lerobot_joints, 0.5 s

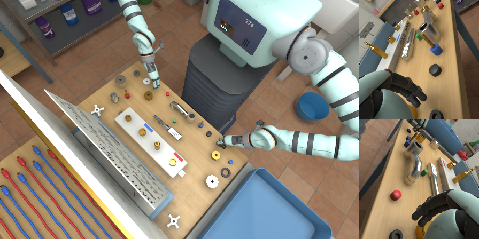R joints 54 76 -88 130 48 -30 30, 319 -174 46, 0 0 -100, 44 90 0, 32, tips 13 17 104, 20 62 105, 5 63 105. L joints 36 88 -78 133 31 -26 45, 291 255 36, 0 0 -100, -65 76 0, 31, tips 13 -18 104, 20 -62 105, 5 -62 105. Torso joints 272. Base. Camera 653 234 881, -32 -22 -92, -71 70 9
{"right_j1.pos": 53.7, "right_j2.pos": 75.8, "right_j3.pos": -88.5, "right_j4.pos": 129.6, "right_j5.pos": 48.1, "right_j6.pos": -30.1, "right_j7.pos": 30.4, "right_grip.pos": 40, "right_thumb_x.pos": 13.0, "right_thumb_y.pos": 17.3, "right_thumb_z.pos": 104.2, "right_index_x.pos": 19.8, "right_index_y.pos": 62.3, "right_index_z.pos": 105.0, "right_middle_x.pos": 5.2, "right_middle_y.pos": 62.5, "right_middle_z.pos": 104.8, "left_j1.pos": 35.6, "left_j2.pos": 87.9, "left_j3.pos": -78.4, "left_j4.pos": 133.2, "left_j5.pos": 30.9, "left_j6.pos": -26.4, "left_j7.pos": 45.4, "left_grip.pos": 39, "left_thumb_x.pos": 13.0, "left_thumb_y.pos": -18.2, "left_thumb_z.pos": 103.9, "left_index_x.pos": 19.7, "left_index_y.pos": -61.8, "left_index_z.pos": 105.0, "left_middle_x.pos": 5.3, "left_middle_y.pos": -62.4, "left_middle_z.pos": 104.7, "t1.pos": 272.0, "forward.pos": 0.0, "left.pos": 0.0, "turn_left.pos": 0.0}

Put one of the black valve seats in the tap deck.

{"right_j1.pos": 52.2, "right_j2.pos": 74.8, "right_j3.pos": -88.6, "right_j4.pos": 128.7, "right_j5.pos": 46.6, "right_j6.pos": -29.7, "right_j7.pos": 30.1, "right_grip.pos": 48, "right_thumb_x.pos": 12.3, "right_thumb_y.pos": 13.5, "right_thumb_z.pos": 104.3, "right_index_x.pos": 19.8, "right_index_y.pos": 65.1, "right_index_z.pos": 105.1, "right_middle_x.pos": 5.2, "right_middle_y.pos": 65.3, "right_middle_z.pos": 104.9, "left_j1.pos": 35.5, "left_j2.pos": 87.6, "left_j3.pos": -78.4, "left_j4.pos": 133.0, "left_j5.pos": 30.8, "left_j6.pos": -26.6, "left_j7.pos": 45.5, "left_grip.pos": 47, "left_thumb_x.pos": 12.3, "left_thumb_y.pos": -15.3, "left_thumb_z.pos": 104.3, "left_index_x.pos": 19.7, "left_index_y.pos": -63.7, "left_index_z.pos": 105.1, "left_middle_x.pos": 5.3, "left_middle_y.pos": -64.0, "left_middle_z.pos": 104.8, "t1.pos": 272.0, "forward.pos": -0.1, "left.pos": 0.2, "turn_left.pos": 0.0}
